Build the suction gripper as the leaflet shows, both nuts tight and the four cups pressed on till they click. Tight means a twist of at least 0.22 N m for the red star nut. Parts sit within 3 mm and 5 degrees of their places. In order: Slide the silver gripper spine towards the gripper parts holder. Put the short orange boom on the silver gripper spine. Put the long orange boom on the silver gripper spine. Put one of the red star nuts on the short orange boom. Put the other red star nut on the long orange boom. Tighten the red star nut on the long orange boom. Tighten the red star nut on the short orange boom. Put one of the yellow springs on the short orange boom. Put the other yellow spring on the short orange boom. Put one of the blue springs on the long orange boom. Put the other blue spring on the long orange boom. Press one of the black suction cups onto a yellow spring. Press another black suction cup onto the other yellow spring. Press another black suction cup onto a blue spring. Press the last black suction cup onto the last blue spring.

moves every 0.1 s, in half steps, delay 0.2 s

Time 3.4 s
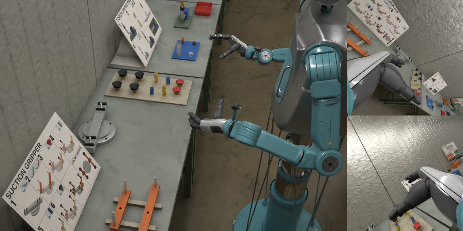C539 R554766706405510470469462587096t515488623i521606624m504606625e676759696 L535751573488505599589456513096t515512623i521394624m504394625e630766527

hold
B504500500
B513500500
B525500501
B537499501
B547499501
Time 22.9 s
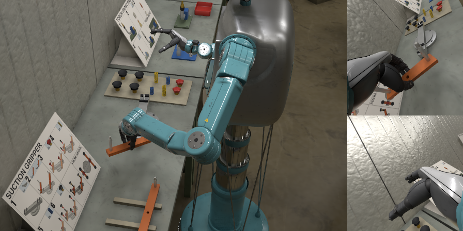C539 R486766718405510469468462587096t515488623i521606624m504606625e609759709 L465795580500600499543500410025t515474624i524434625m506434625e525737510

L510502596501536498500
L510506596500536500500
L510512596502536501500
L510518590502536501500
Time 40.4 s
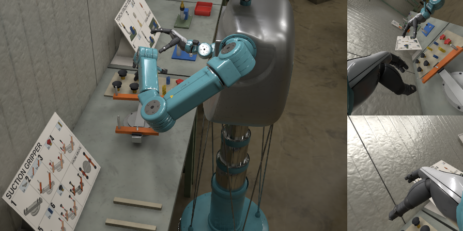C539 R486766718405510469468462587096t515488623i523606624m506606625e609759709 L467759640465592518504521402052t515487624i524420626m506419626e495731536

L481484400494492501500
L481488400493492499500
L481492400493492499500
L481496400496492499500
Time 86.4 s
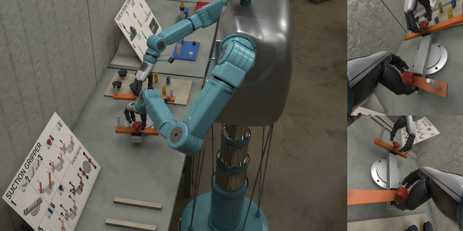C539 R473806674500600502457502410049t515515624i524579625m506579625e539740734 L469806617501600501586500448050t515486624i524421625m506421625e520756537

R500498497498396499500 L500502500497394500500
R500498497498410499500 L501502498498410499500
R501498498498450499500 L503502500498452499500
L503502500497486500500
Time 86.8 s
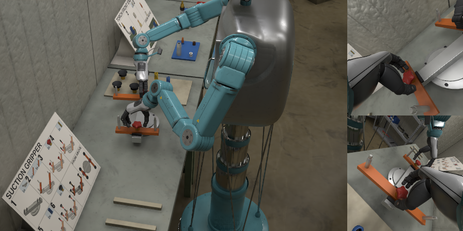C539 R473806674499600500519500402049t515515624i524579625m506579625e525738723 L468805617500600501599500510050t515486624i524421625m506421625e529766556

L503500500497498500500
hold
hold
Rt500505500i500495500m500496500 Lt500494500i499505500m501504500
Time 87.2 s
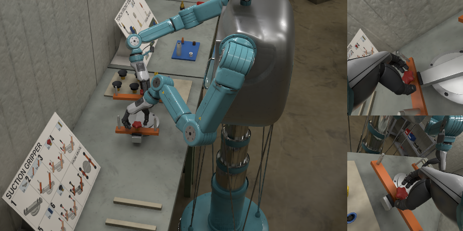C539 R473805674500600500532500405049t515515624i524579625m506579625e524738721 L469806616500600500597500523050t515486624i524421625m506421625e529766558

R498500499502502501500t500511500i500489500m500490500 L500500500500502500500t500488500i499511500m501510500
R500500500502506501500t500512500i500488500m500489500 L500500500500504500500t500488500i500512500m500511500
R500500500500508500500t501503500i500499500m500499500 L500500500500508500500t500497500i500501500m500501500
R500500500498512499500t502513497i499497499m500498499e504496511 L500502500500512500500t501486497i499505499m500504499
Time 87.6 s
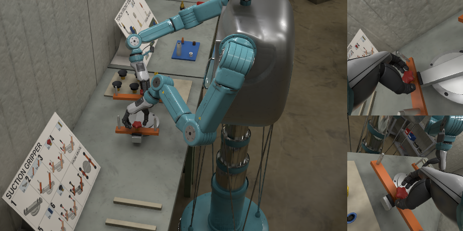C539 R473805674499600501530501405034t514521625i524570626m506571625e524738722 L469806617500600500598500522034t516478624i524430625m507429625e529766558

R500502500500522500500t504528491i498489496m500492496 L500502500500522500500t502472491i498512497m500511496
R500502500500556500500t504536486i498484495m500486494 L500500500500556500500t502472491i498513497m499512496e479482440
R500500497500590500500t504533487i498483495 L498500499500590500500t502473491m499512496
R500500497500604500500t505536486i497480494m499484495 L498500499500604500500t503470489i498514496m500514495
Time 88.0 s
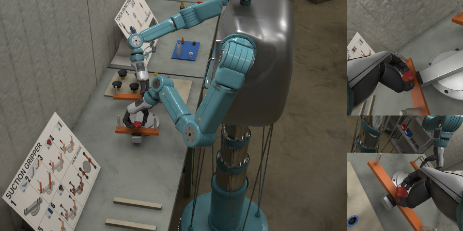C539 R472806674500600501509501400030t515524624i524570625m506569624e528738727 L469806617500600500600500500031t515476624i524430625m506429625e527765551

R501502496498602499500t505535486e573528531 L497500500500604500500t503467487i498516495m500515494
R501500496497600500500e581560498 L499500502501604498500
R500502497499602502500t505534487i498482495m500486495e578572476 L499500502501602498500t502469488i499515495m500514495
R498502499499600502500t506532489i498483496m501487496 L500500500503598500500m501513495
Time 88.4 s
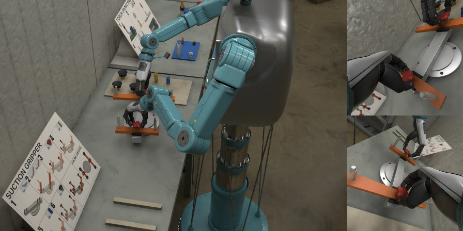C539 R473806674501600501447501415030t514524624i524569625m505569624e543744733 L469806617500600499579499439030t516475624i523431625m505430624e517753534

R498500499499596502500t506530490i498485496m501488496 L500500500503596500500t502470489i499514496
R498502499500596500500t505528491i497486496m500489496 L499500502501594498500t502471489i498513496
R498502499502596501500t505526492i497487496m500490496 L499500502500594500500t503471490m500513496
R499502502502598501500t505524493i498488497m500490497 L499498502500596500500
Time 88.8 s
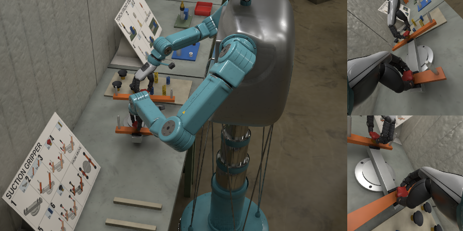C539 R472806674501600500402501479030t514524624i525569625m506569624e554757724 L469806616500600499511499401030t515475624i524431625m506429624e504741533

R499502502500604500500m500491497 L499498502501602498500
R499502502500604500500e483530394 L500498503501604498500
R500502500502572501500t504525492i498487496 L502498504500572500500
R500502500503530500500t504527492m500490497
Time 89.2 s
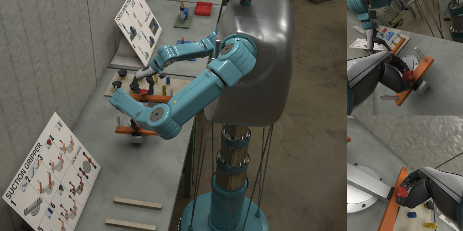C539 R472806674500600499413500550030t515524624i525569625m506569624e555766703 L469806616500600501442500419030t516475624i524431625m506429625e495738547

Rt504527491i497486496 L503498503498506499500
Rt504528491i497485496m500489496
hold
Rt503523493i498488497m500491497 Lt501477493i498511498m500510497
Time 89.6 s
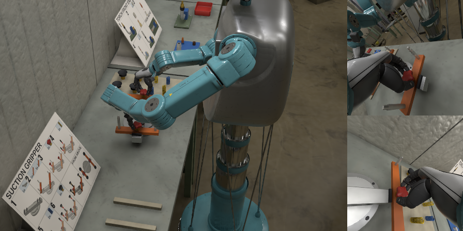C539 R472806674500600500420500561030t515524624i524569625m505569624e553767699 L469806616500600500432500427030t516475624i524431625m506429625e494737551

Rt501509498i499495499m500496499 Lt500491498i499504499m500504499
R500502500500498500500t500499500i500501500m500501500 L503498503500498500500t500501500i500499500m500499500
R500502500500496500500t500499500i500501500 L502498501500496500500t500501500
R502500501500494500500t500499500i500502500m500502500 L502498501500492500500t500501500i500498500m500498500
R502500501500488500500t500498500i500502500m500502500e501496518 L502500501500488500500t500501500i500498500m500497500
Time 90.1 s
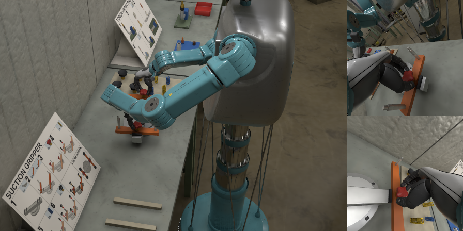C539 R472806674500600500420500559034t514522624i524571625m505570624e554767699 L469806617500600500433500426034t516478624i524429625m506428625e494737550

R500502500500480500500t500495500i500505500m500505500 L500500500500480500500t500504500i500495500m500495500
R499500502500448500500t500492500i500508500m501510501 L500500500498454499500t500508499i500493500m500493500e513500459
R498500499500412500500t501494500i500506500m501507501 L498502499498424499500t500508499m500496500
R500500500500394500500 L500502500500408500500t500504500
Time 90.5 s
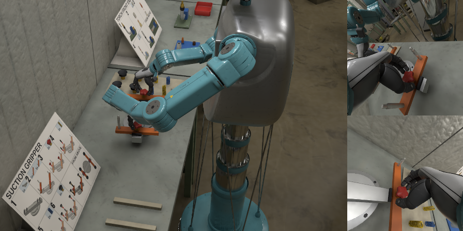C539 R472806674500600501409500542044t514517624i524576625m505576625e554765706 L469806617500600500448500415044t516483624i524424625m506423625e496738545

R500498500497392500500 L500500500502406501500t500500501
R501498498498392499500 L502498501503408500500e552530452
R500498500498390499500 L502500501503406500500e568556473
R499498502497394500500 L498500499500408500500
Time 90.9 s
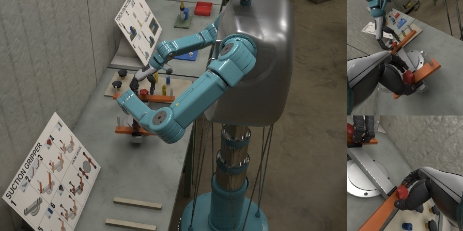C539 R473806674500600502406501466050t515514624i524579625m506579625e552755726 L469806617500600500512500401050t515486624i524421625m506421625e504741533

R497496503497402500500e439436531 L498500499500414500500
R499498502498406499500 L498500499500416500500
R499498502498404499500 L498502499499414502500
R498498499497398500500 L498502499499412502500
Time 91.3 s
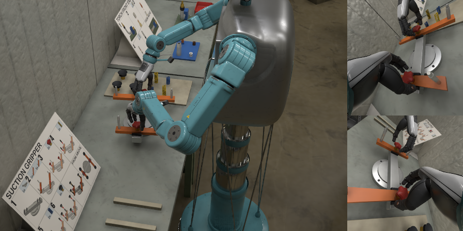C539 R473806674500600502453502412050t515514624i524579625m506579625e540742733 L469806617501600501570500428049t516486625i524421625m506421625e517752534

R498496499498392499500 L498502499499408502500
R500496497498402499500 L498502499497404500500
R500498497498442499500 L501502498498402499500
L503502500498414499500e518524586
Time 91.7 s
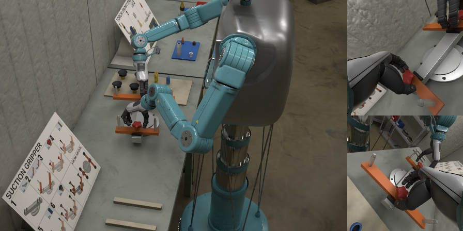C539 R473806674500600499530500405050t515514624i524579625m506579625e526739722 L468806617500600501600500495049t516486625i524421625m506421625e527763548

R502500501 L504500501497450500500
hold
hold
L500502497498500499500
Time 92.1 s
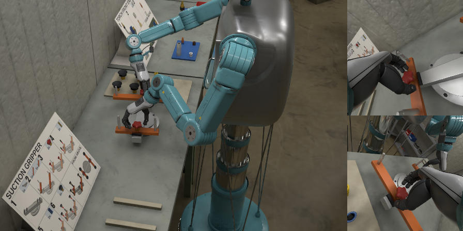C539 R473806674500600500533500406050t515514624i524579625m506579625e524739720 L469806617500600501596500526049t516486625i524421625m506421625e529766559

hold
hold
hold
R502500501 L500500500
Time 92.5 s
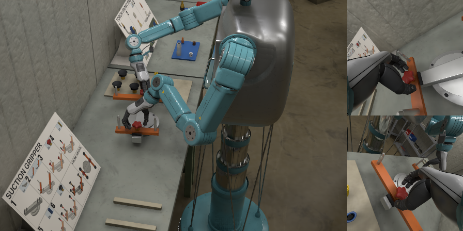C539 R473806674500600500533500406050t515514624i524579625m506579625e524739720 L469806616500600500596500526049t516486625i524421625m506421625e529766559

hold
hold
hold
Rt500505500i500496500m500496500 Lt500496500i500503501m500503501
R500500500500502500500t500511500i500491500m500490500 L500500500500502500500t500490500i500509501m500509501
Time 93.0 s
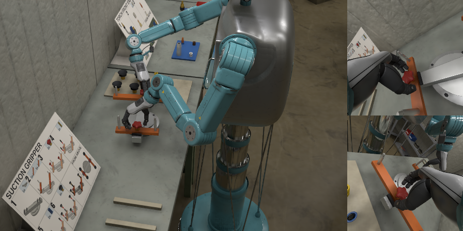C539 R473806674500600500533500406050t515514624i524579625m506579625e524739721 L469806616500600500596500526049t516486625i524421625m506421625e529766559

R500500500500504500500t500512500i500488500m500488500 L500500500500504500500t500488500i500512500m500512500
R500500500500506500500t500503500i499499500m500498500 L500500500500506500500t500496499i500502499m500503499
R498500499500512500500t501514497i499496499m500496498 L500500500500512500500t501484496i499507498m500507497
R498502499500522500500t503528491i498490497m500489495 L500500500500522500500t502470490i498513496m499512495
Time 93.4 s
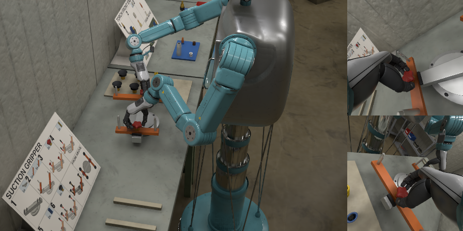C539 R473806674500600500529500404035t515521625i524571625m506571626e525739721 L469806616500600500597500523034t516478625i524429625m506429625e529766559

R501502498500550500500t504536486i498484495m499485493 L499500502500550500500t503463486i498519495m499517493
R500500497500578500500t504533487e557508551 L499498502500580500500e473472419
R500500497500592500500t504535486i498481495m500483494 L499498502502594501500t503464486i497518495m500517494
R500500497500596500500 L499498502502596501500
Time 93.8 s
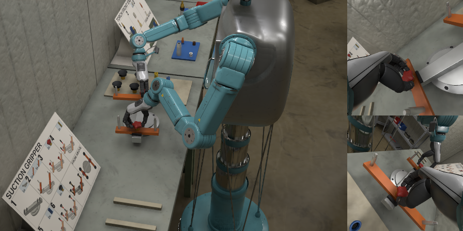C539 R473806674500600501496501400030t515525624i524570625m505570624e532740728 L469806617500600499599500489029t515475624i525431625m505431624e526763548

R500500497499594502500t503535486e561520526 L499498502503596500500t504466487i497517495m500516494
R501500498499592502500t503534487i497483495e562538503 L499498502501594498500t503469489i498515496m500515495
R500502500499592502500t503532489i497485496m499485495 L500498500501594498500t503471490i498514496m500513495
R498502499499594502500t504530490m499486495 L500498500502596501500t502473491i498513497
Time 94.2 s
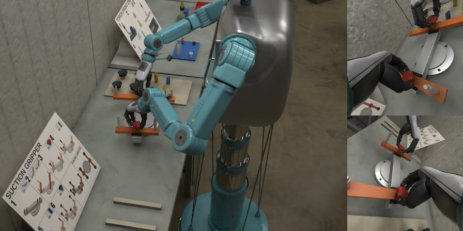C539 R473806674500600501434501425030t514525624i524570625m507570624e544744734 L469806617500600499569499428030t515476624i524431625m505431625e516752534

R498502499500594500500t504528491i498486497m499487496 L499500502502594501500t502474492m501512496
R499502502500594500500t504526492i498487497m500488496 L499498502501592498500t502475492i499512497
R499502502502594501500i498488497 L499498502501594498500m501511496
R499502502502596501500t503525492m500489496 L499500502500596500500t502476493m500511496
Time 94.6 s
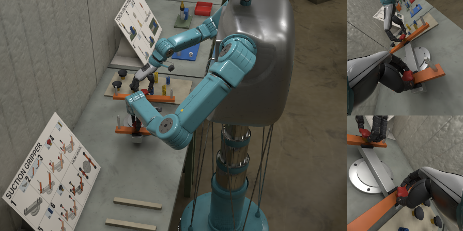C539 R473806674500600500400500492030t515524624i524570625m506569625e553756724 L469806617500600500499500400030t515476624i524431625m506430625e504741533

R500502503501596498500 L502500501500598500500t501477493i498511497
R500502503501594498500t503526492 L502498501500596500500
R500502503503566500500t503527491i498487496m500488496 L502498501500566500500
R502502501503528500500 L502498501498528499500t501476493i498512497
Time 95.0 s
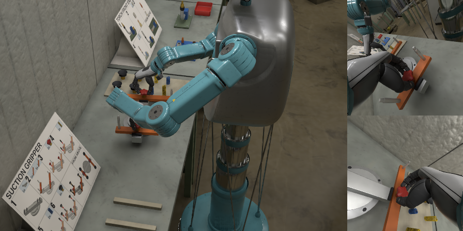C539 R472806674500600499413500550031t515524624i524570625m506569625e554765704 L469806617500600501441500419030t516476624i524431625m506430625e495738547

hold
Rt502522494i499489497m500491497
Rt502518495i499491498m500492498 Lt501478494i498510498m500510497
Rt501508498i499496499m500497499 Lt500491498i499504499m500504499
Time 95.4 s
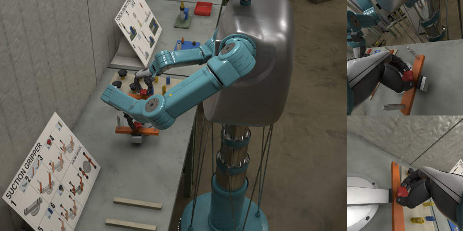C539 R472806674500600500420500560031t516524624i524570625m506570625e553766700 L469806617500600500432500427031t515477624i524431625m506430625e494738551

R500502503t499500500i499500500m500501500 L502498501500498500500t500501500i500499500m500499500
R500502503500496500500t500499500i500501500 L502500501500496500500t500501500i500499500m500499500
R502502501500494500500t500499500i500502500m500502500 L502500501500494500500t500501500i500498500m500498500
R502502501500490500500t500499500i500502500m500502500 L500500500500488500500t500501500i500498500m500498500
R502500501500482500500t500496500i500504500m500505500 L500500500500482500500t500504500i500495500m500495500
R500500500500450500500t499491500i500508500m500507500 L500500500500456500500t500508500i500492500m500492500
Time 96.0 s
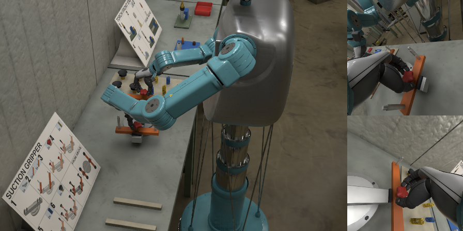C539 R472806674500600500418499558035t516521624i524572625m506571625e553766702 L469806617500600500434500424036t515480624i524429625m506429625e495738549

R498500499500414500500t500493500e508470592 L500500500500426500500t500506500m500494500
R498498499500396500500t500496500i500503500 L498500499500410500500
R501498498498390499500 L500500500500406500500i500499500
R501498498498390499500m501501500 L502500501500406500500e543518450
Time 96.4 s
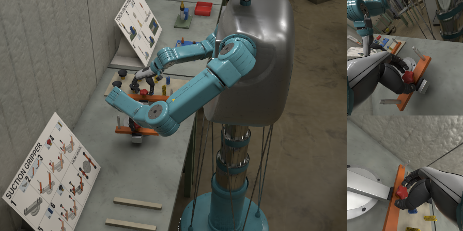C539 R472806674500600501400500507050t515514624i524580625m506579625e555761717 L469806617500600499477499403050t515486624i524421625m506421625e500740538

R500498500497392500500t500501500 L503500500503408500500e555536467
R499498502497398500500 L500500500503412500500t500499500
R499496502498402499500 L498500499500414500500
R497498500498404499500 L498500499500414500500
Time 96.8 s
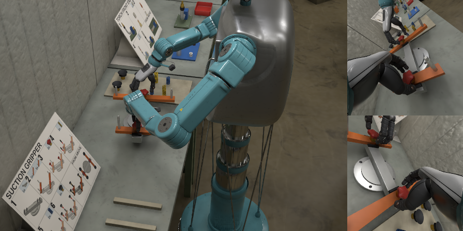C539 R473806674500600502424501435050t515514624i524579625m507579625e547747733 L469806617501600500542500409050t515486624i524421625m506421625e510746531

R497498500497404500500 L498502499500416500500
R498496499496402499500 L500502500499416502500
R498496499498396499500 L500502500497410500500
R500498497500402500500 L500502500498406499500
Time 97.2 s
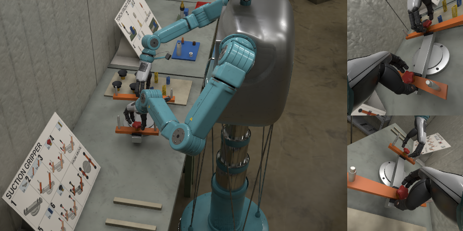C539 R473806674499600501476501403050t515515624i524579625m507579625e534741730 L469806617501600501583500444049t515485624i524421625m506421625e521757538

R500498497500438500500 L501502498498404499500
L501502498497412500500
R502500501501496498500 L504502501497446500500
R500500500 L504502501497480500500
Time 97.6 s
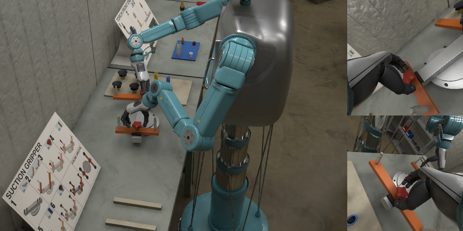C539 R473806674499600500531500405050t515515624i524579625m507579625e525739721 L468806616500600502600500508049t515485624i524421625m506421625e529766556

hold
hold
hold
Li500501500m500501500
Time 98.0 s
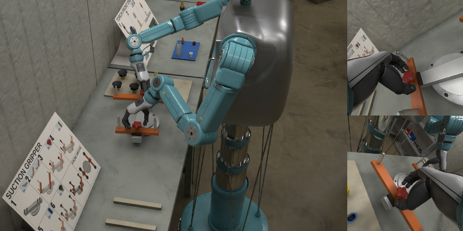C539 R473806674500600500531500405050t515515624i524579625m507579625e524739721 L469806616500600501597500524049t515485624i524421625m506421625e530767559

R500500500500502500500t500506500i500494500m500494500 Lt500494500i500506500m500506500
Rt500512500i500488500m500489500 L498500499500502500500t500488500i500512500m500512500
R500500500500504500500t500512500i500488500m500489500 L500500500500506500500t500488500i500512500m500512500
R500500500500508500500t500503500i499499500m500499500 L500500500500508500500t500495499i499503499m500502499
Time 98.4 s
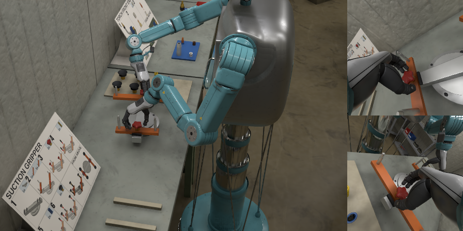C539 R473806674500600500531500405044t515517624i524576625m507576625e525739721 L469806617500600500597500524043t515483625i524424626m506424626e530767559

R500500500500512500500t501514496i499497498m499497498 L500500500500512500500t501484496i499506498m500505497e491496485
R500500500500520500500t503528491i498490497m499490496 L500500500500520500500t503471490i498512496m500512494
R498500499500550500500t504535486i498484495m499485494e534502538 L499500502500550500500t503466487i498517495m500516494
R500500497500578500500t504533488 L499500502500578500500t503466487i498517495m500516494
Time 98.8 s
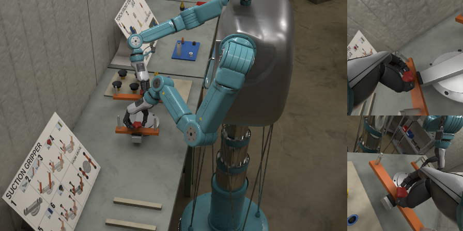C539 R473806674500600501524501403032t515523624i524571625m506571624e527739723 L469806617500600500599500517031t515476624i524430625m506430625e529766556

R500500497500592500500t504535487i498481495m500483494 L497498500500594500500t504464486i498519495m500518494
R498500499500594500500t504535486 L499498502501596498500t504465486e451446417
R500502497499594502500e562524522 L499498502503596500500t503467487i497517495m500517494
R501502498499594502500t504534487i497483495m499485495 L500500503503596500500t503469489i497515496m500515495
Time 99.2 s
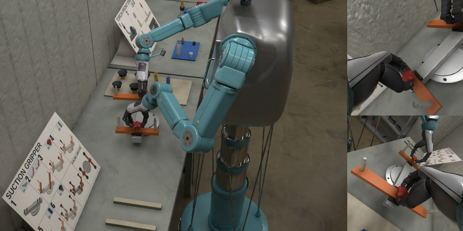C539 R473806674500600501468502405030t515524624i524569625m506570624e538740733 L469806616500600499592500461029t515475624i525431625m506431625e522758539

R500502500497596500500t503532488i497485496m499486495e558552482 L500500503501596498500t503472490i497513496m500514495
R500502500498594499500t504530489i497486496m500486495 L499500502501596498500t503475492i498512497m500512496
R499502502500594500500t504529490m500487495 L500500500500594500500t503476493i498511497
R499502502502594501500t504527491i498487496m500488496 L500500500500592500500t502478493i498510497m500511496e453470526
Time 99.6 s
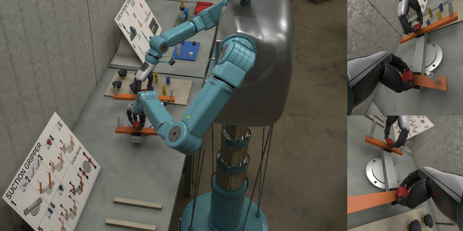C539 R473806674500600500411500454030t514524624i524569625m506570625e550750731 L469806617500600500537500407030t515476624i524431625m506431625e509744531

R499502502502594501500t504526492i498487497 L500500500500592500500t502478494m500510497
R500502503501596498500t503526492 L502500501501594498500
R500502503501596498500m500489496 L502500501500596500500t502475492i498513497m500512496
R500502503501592498500t502525492 L502498501500592500500t502473492
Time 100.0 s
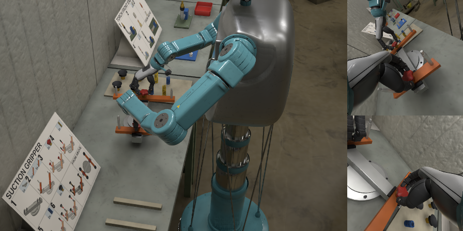C539 R472806674500600499402500520030t515524624i524570625m506570625e554762715 L469806617500600500471500404030t516476624i524430625m506431625e499740540

R500502503503562500500 L502498501500562500500t502473491m500513495
Li498514496
hold
hold
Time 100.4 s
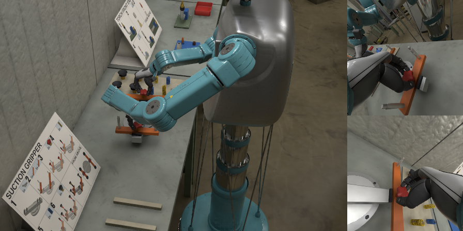C539 R472806674499600500420499560030t515524624i524569625m506569624e553766701 L469806617500600501432501427030t516476624i524431625m506431625e494738551

Rt501515496i499493498m500494498 Lt501485497i499507499m500507498
R502502504501498498500t500501500i500499500m500499500 L502498501500498500500t500498500i500501500m500501500
R502502504501496498500t500499500i500501500m500501500 L502498501500496500500t500501500i500499500m500499500
R502502501500494497500t500499500i500502500m500502500 L500500500500492500500t500501500i500498500m500498500
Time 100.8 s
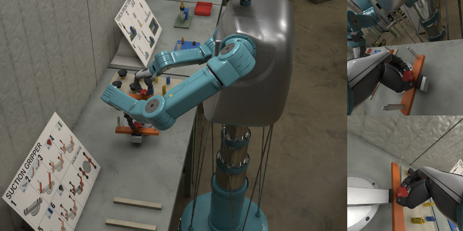C539 R472806674499600500420499560032t515523624i524570625m506570625e553766701 L469806617500600500432500427032t515477625i524431625m506431625e494738551

R502502501500488497500t500499500i500502500m500503500 L500500500500488500500t500501500i500497500m500498500
R502502501500476500500t499498500i500503500m500503500e503492531 L500500500500478500500t500501500i500497500m500497500
R500502500500444500500t500492500i500508500m500508500 L500500500500444500500t501507500i499492500m500492500
R500500500500412500500m500506500 L500502500500410500500t501508500
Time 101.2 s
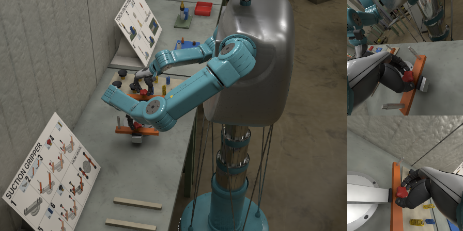C539 R472806674500600500415500552037t515520624i524572625m506573625e553765705 L469806617500600500440500420037t515480625i525427625m506428625e495739548

R501498498500400500500t500495500 L501500498500398500500t500506500
R501498498500402500500t500499500m501501500e490444592 L500498500500402500500t500502500
R500500500498406499500 L500500500502406501500e544520458
R502502501498408499500 L500500503503408500500t500499500
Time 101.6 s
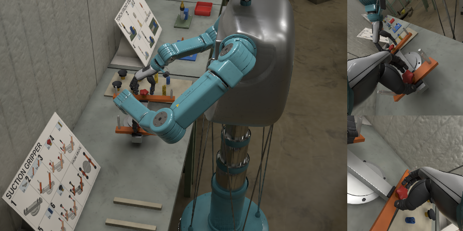C539 R472806674499600501402500479050t515514624i524579625m506579625e553757723 L469806617500600499511499401051t515487625i524421625m506421625e503741534

R501500498498408499500 L502500501503408500500
R500498500498408499500 L500500500502408501500
R499498502498408499500 L497500500499406502500
R499498502498406499500 L497500500499404502500
